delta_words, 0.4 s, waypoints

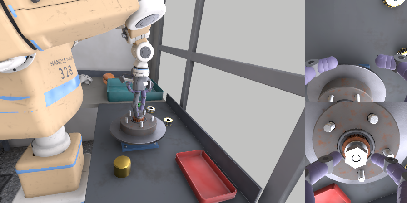R -34 284 582, 0 100 0, 28 0 96, 42, tips 0 -29 146, 0 29 147. L -48 277 772, 0 100 0, 96 0 27, 48, tips 0 33 131, 0 -32 131. Base. Camera 427, 3 38 92, 100 -8 0

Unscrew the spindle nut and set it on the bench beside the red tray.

R away 1 cw 1 close 6t500505500i500495500 L away 1 close 1t500500499i500500500 B501500500
